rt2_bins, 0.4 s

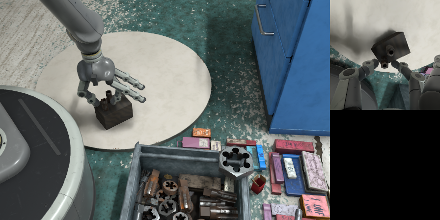R 451 100 130, 5 -4 -100, 84 -54 6, 33, tips 0 -29 176, 30 125 156, 0 27 178, -30 125 156. Camera 102 -667 929, 43 55 -72, 78 -62 0

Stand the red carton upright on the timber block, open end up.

0 137 124 160 128 129 123 175 128 124 128 128 128 128 128 132 128 128 128 128
